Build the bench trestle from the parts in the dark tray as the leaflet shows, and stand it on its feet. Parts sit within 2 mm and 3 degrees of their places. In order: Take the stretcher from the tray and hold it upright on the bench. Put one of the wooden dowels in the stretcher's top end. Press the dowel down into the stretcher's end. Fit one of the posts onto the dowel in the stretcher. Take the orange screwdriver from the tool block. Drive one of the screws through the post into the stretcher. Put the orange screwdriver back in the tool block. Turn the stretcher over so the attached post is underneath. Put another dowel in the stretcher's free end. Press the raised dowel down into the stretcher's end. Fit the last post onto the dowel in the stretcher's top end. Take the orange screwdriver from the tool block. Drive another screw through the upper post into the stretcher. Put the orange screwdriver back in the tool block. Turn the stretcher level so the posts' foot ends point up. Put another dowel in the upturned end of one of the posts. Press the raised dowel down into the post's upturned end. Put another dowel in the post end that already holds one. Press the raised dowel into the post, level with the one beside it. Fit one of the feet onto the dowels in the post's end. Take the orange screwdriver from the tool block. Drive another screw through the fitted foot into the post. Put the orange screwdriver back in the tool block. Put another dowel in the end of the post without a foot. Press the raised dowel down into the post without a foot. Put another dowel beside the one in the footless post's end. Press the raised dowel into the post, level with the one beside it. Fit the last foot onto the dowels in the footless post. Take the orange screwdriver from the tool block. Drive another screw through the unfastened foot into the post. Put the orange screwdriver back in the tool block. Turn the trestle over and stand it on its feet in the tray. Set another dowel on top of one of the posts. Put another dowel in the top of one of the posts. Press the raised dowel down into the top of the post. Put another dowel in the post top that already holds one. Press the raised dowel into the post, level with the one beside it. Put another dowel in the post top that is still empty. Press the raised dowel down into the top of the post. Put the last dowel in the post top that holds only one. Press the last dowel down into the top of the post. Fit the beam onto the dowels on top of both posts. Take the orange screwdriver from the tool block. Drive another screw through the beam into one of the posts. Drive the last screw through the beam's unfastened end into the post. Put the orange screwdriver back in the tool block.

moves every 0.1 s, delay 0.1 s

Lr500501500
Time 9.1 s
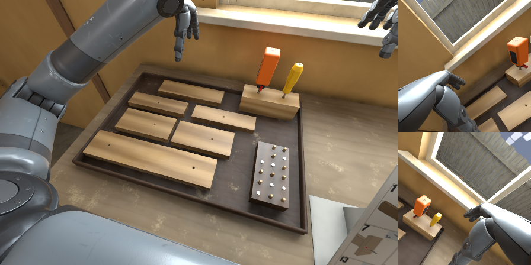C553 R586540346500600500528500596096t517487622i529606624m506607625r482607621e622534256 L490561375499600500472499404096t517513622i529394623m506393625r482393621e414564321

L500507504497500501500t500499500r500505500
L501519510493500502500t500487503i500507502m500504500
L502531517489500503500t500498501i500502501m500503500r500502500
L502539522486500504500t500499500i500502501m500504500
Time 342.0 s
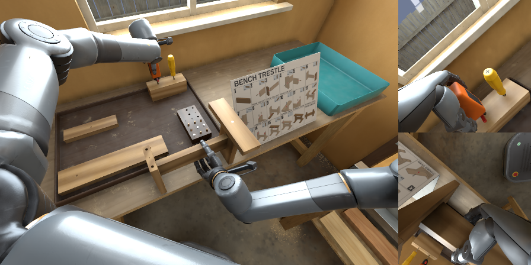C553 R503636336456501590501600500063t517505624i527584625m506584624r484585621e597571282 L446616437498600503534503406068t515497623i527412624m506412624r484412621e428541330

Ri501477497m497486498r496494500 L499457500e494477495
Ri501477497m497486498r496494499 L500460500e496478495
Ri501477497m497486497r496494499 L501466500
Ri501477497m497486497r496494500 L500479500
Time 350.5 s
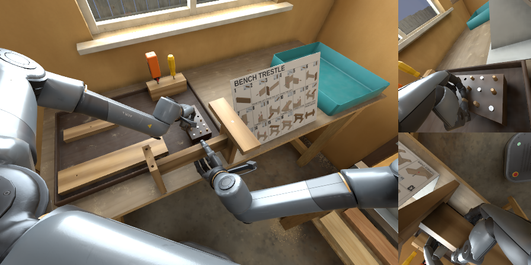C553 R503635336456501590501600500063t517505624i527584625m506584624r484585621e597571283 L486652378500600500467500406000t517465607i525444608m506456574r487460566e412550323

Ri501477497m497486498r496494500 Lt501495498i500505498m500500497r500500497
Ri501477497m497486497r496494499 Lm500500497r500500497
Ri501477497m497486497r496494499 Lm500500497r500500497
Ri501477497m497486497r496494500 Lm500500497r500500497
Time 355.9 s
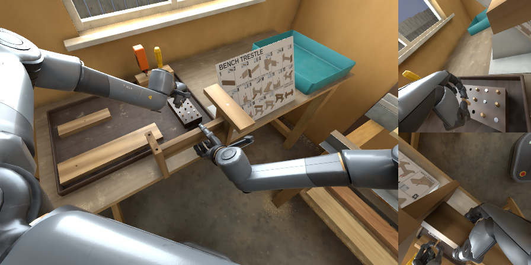C553 R501634354448501586501600500063t516510624i527589625m506590625r484590621e595566287 L478640399500600499476499403000t517464607i525445608m506455563r487458557e415542325

R495497514500498500500i501471497m497481497r495493500 L492499513500498500500 B483500488
R495497515500498500500i501471497m497481497r495493500 L492498513500497500500 B483500488
R495498516499498501500i501471497m497481497r495493500 L491498513 B483500488
R495497516499498501500i501471497m497481497r495493500 L491499513501498500500 B483500488
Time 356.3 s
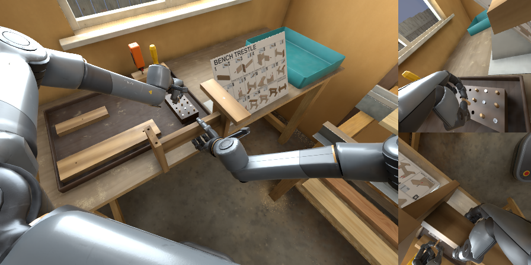C553 R499634361446501584502600499063t516510624i527589625m506590625r484590621e592565289 L474640405500600499479499402000t517464607i525445608m506455563r487458557e417542326

R494497515500498500500i501471497m497480497r495493500 L490499513501497500500 B483500488
R494497514500497500500i501471497m497480497r495493500 L490499512500497500500 B483500489
R494497514500497500500i501471497m497481497r495493500 L490498512500498500500 B483500489
R494497514500498500500i501471497m497480497r495493500 L490498512500498500500 B484500489
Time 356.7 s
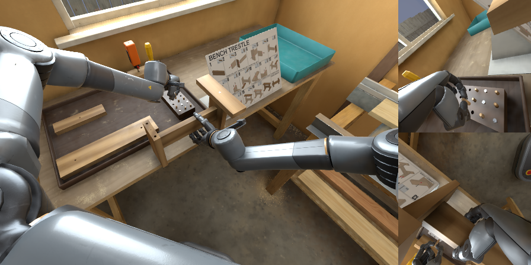C553 R496634368443501582501600499063t517510624i527589625m506590625r484590621e588565292 L470641411500600499483499402000t517464607i525445608m506455563r487458557e419543327

R493498513500498500500i501471497m497480497r495493500 L491499512500498500500e508497503 B484500489
R495498514500498500500i501471497m497480497r495493500 L491499511501498500500e507498503 B484500490
R494497513500498500500i501471496m497480496r495493500 L491498511501498500500e505500502 B485500490
R494496512500498500500i501471496m497480496r495493500 L490498510500498500500e505501502 B486500490
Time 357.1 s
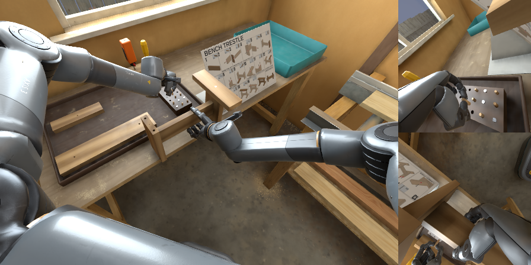C553 R493633374440501580501600499063t517510624i527589625m506590625r484590621e584564294 L465640416500600500485500401000t517464607i525445608m506455563r487458557e422542328

R494497511500498500500i501471497m497480497r495493500 L491499509500498500500e505502502 B487500491
R495498511500499500500i501471497m497480497r495493500 L491499508500498501500e504503502 B487500491
R494498509500498500500i501471497m497480497r495493500 L491498508500498501500e503501501 B488500492
R494497509t506546487i501471497m497480497r495493500 L491498507500498500500e505501502 B489500492
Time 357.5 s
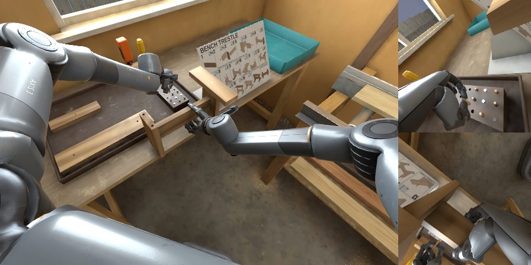C553 R490633380438501578502600499063t517510624i527590625m506590625r484590621e579565295 L461640421500600499488499401000t517464607i525445608m506455563r487458557e424543328

R494498508500498501500i501471497m497480497r495493500 L492499506501498500500 B490500493
R494497508i501471497m497480497r495493500 L493499506501498500500 B490500494
R496498506500499500500i501471497m497480497r495493500 L492499505 B491500495
R495497505500499500500i501471497m497480497r495493500 L493499504500499500500 B493500495
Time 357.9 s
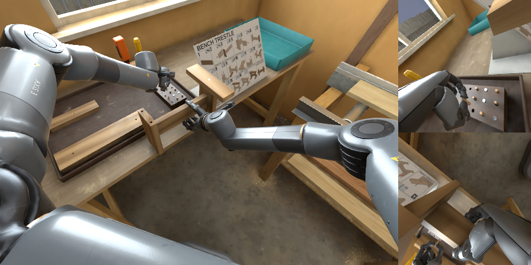C553 R488633383436501577501600500063t517510624i527590625m506590625r484590621e576565295 L458640424500600500491500400000t517464607i525445608m506455563r487458557e425543329

R496497505500499500500i501471497m497480497r496493500 L493498504 B494500496
R496497504i501471497m497480497r496493500 L495499503500499500500 B494500496
R497498503500499500500i501471497m497480497r496493500 L496499502 B495500497
R497498501t505546487i501471497m497480497r496493500 L496499500500499500500 B497500498
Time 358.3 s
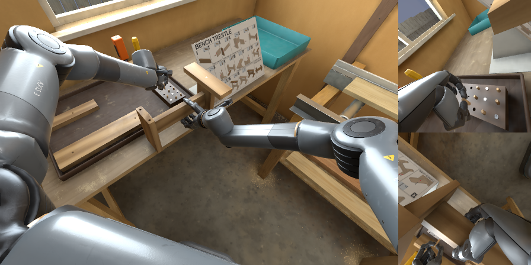C553 R486633386435501576501600500063t517510624i527590625m506590625r484590621e573565296 L455640426500600500492500400000t517464607i525445608m506455563r487458557e426544329

R498497500i501471497m497480497r496493500 L497498500 B498500499
R498497500i501471497m497480497r496493500 L497499500
R498498500499499500500i501471497m497480497r496493500 L497499499
R498498499i501471497m497480497r496493500 L498498498500499500500
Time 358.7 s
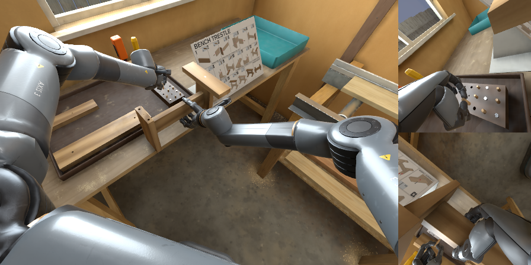C553 R485633387434501575501600500063t517510624i527590625m506590625r484590621e571565297 L454640426500600499493499400000t517464607i525445608m506455563r487458557e426544329

Ri501471497m497480497r496493500 L499498498
Ri501471497m497480497r496493500
Ri501471497m497480497r496493500
Rt504546487i501471497m497480497r496493500
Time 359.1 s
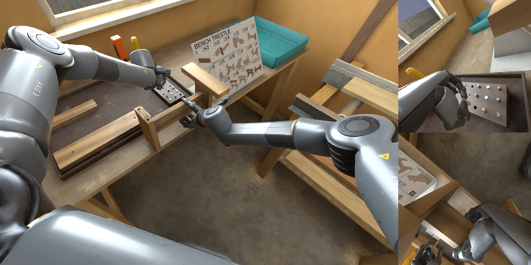C553 R484633386434502575502600499063t517510624i527590625m506590625r484590621e571565297 L453640426500600499494499400000t517464607i525445608m506455563r487458557e426544329

Ri501471497m497480497r496493500
Ri501471497m497480497r496493500
Ri501471497m497480497r496492500
Ri501471497m497480497r496492500
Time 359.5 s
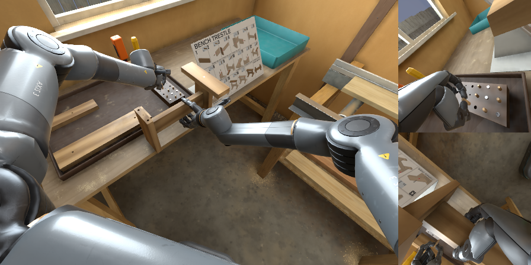C553 R485633387434502575502600499063t516510624i527590625m506590625r484590621e571565297 L453640426500600499494499400000t517464607i525445608m506455563r487458557e426544329

R500498498i501471497m497480497r496492500
Ri501471497m497480497r496492500e501499501 L500498499e498501499
Ri501471497m497480497r496492500e502499503 Le497503499
Ri501471497m497480497r496492500e503498504 L500498498e496504498
Ri501471497m497480497r496492500e503498504 L500498498e495504498
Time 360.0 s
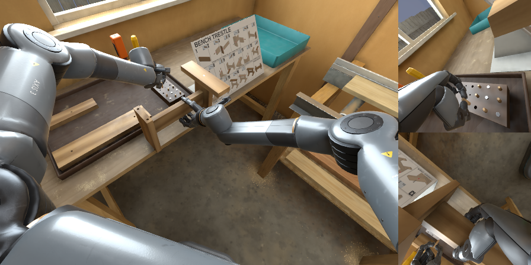C553 R484632386434502575502600499063t516510624i527590625m506590625r484590621e571563297 L453638426500600499494499400000t517464607i525445608m506455563r487458557e425543329

Ri501471497m497480497r496492500e503498503 Le496504498
R500498499i501471497m497480497r496492500e502499502 Le498504499
Rt506546487i501471497m497480497r496492500 L500499498
Ri501471497m497480497r496492500
